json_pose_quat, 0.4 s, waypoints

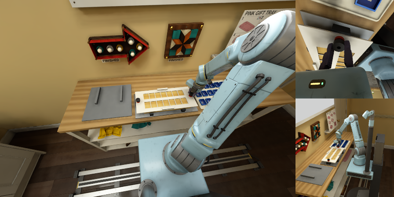R 397 -198 79, 0 -1 -100, -89 -46 1, 27. Base. Camera 13 175 614, 59 -8 -80, -13 -99 0
{"arm": {"position": [0.397, -0.198, 0.079], "rotation": [0.006, 0.855, -0.519, 0.003], "gripper": 0.027}, "base": [0.000, 0.000, 0.000]}

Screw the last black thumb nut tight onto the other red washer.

{"arm": {"position": [0.398, -0.186, 0.079], "rotation": [0.007, 0.547, -0.837, 0.001], "gripper": 0.000}}
